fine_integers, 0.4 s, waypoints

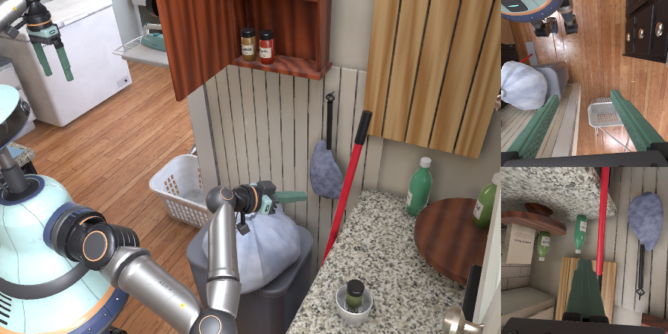R 425 -509 1149, 77 -51 -38, 55 84 -2, 0. L 382 232 1376, 0 0 -100, 0 100 0, 80. Camera -316 -841 1876, 67 43 -61, 49 -87 -7
42488,-50889,114905,5516,18993,-3955,0,38174,23211,137578,-5,31406,6,8000

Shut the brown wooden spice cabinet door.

47268,-37669,119699,4796,18272,-3797,24,38174,23219,137542,-4,31412,-2,8000
